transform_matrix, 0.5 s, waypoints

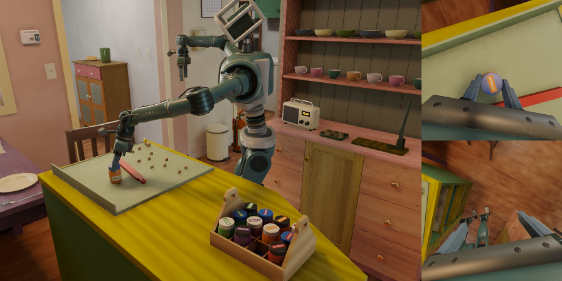R 399 -310 301, 0 0 -100, 0 -100 0, 110. L 533 475 79, 36 12 -93, 32 -95 0, 43. Base. Camera 0 1625 624, 12 -93 -34, -99 -12 -1
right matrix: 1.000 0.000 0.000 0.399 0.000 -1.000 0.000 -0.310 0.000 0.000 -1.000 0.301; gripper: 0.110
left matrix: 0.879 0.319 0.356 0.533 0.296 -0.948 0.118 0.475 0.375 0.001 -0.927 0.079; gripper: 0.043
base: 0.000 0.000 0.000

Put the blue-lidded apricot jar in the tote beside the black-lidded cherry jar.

right matrix: 1.000 0.000 0.001 0.399 0.000 -1.000 0.000 -0.310 0.001 0.000 -1.000 0.301
left matrix: 0.854 0.388 0.347 0.497 0.361 -0.921 0.144 0.512 0.376 0.002 -0.927 0.139; gripper: 0.032
